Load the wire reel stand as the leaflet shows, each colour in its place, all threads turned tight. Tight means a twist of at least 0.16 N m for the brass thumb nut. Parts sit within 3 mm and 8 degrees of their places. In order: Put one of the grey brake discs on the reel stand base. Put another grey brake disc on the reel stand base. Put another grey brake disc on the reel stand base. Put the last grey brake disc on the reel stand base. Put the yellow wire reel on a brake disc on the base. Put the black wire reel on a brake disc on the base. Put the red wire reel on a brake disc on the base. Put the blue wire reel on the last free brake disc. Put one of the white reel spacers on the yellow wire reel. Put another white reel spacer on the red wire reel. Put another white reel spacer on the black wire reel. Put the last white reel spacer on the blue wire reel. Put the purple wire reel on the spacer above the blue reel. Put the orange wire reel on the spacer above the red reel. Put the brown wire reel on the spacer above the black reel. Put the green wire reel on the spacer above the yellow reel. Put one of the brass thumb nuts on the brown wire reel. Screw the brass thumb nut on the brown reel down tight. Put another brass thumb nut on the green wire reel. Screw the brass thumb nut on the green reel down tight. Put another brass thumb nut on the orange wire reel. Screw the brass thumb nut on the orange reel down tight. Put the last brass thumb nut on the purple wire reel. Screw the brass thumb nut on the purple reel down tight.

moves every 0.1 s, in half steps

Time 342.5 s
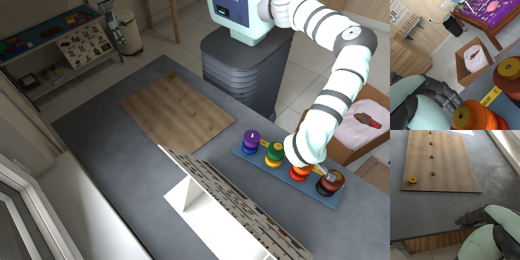C553 R411644507531589533502534406081t513490603i518589604m503590605e428596580 L571657342500600500446500416033t512483604i520437605m506438605e593588382

L501498502500404500500
L502498499498404501500
L503496500498416501500t500496500i500503500m500504500
L504496502501452502500t500495500i500504500m500505500
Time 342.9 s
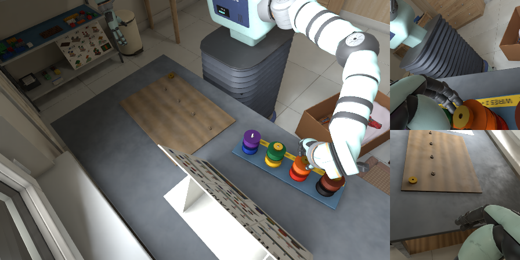C553 R411644507531589533502534406081t513490603i518589604m503590605e428596580 L572657342500600500509500400030t512482604i520439605m506440605e596593382

Li500504500m500505500
L500498503498498501500t500496500i500504500m500505500
Lt500501500i500504500
Li500504500m500501500
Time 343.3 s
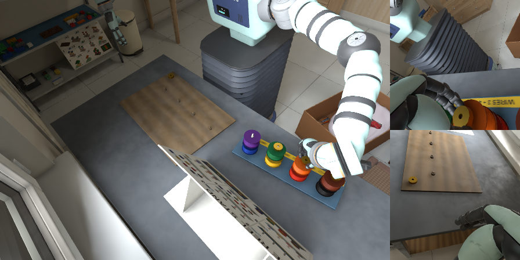C553 R411644507531589533502534406081t513490603i518589604m503590605e428597580 L572657342500600500512500401024t513480604i521443605m506444606e597593383

Lt500496499i499500500m499502499
L501496502500514500500t501490498i499503499m499504498
L501498502500552500500t501488498m500505498e470488493
L500498503500584500500t501491498
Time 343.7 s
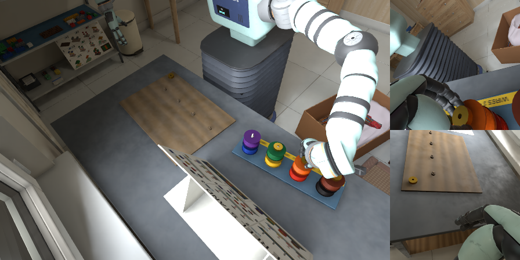C553 R411644507531589533502534406081t513490603i518589604m503590605e428597580 L572658342499600500485500401021t513478604i520443605m505445605e594592382

L499496506499596498500t500491498i499505499m500505499
L502496506499600498500t499490497m500506498
L502496503500600500500t499489497i499507498
L504496502500598500500t499488497
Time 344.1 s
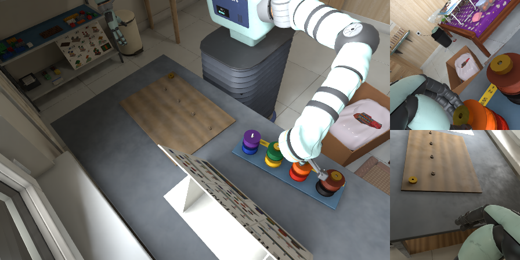C553 R411644507531589533502534406081t513490603i518589604m503590605e428596580 L572658342499600500421500439020t513477604i520444605m505446605e593587382

L504496502499598498500
L504496502499596498500
L504496502500596500500
L503496500500598500500
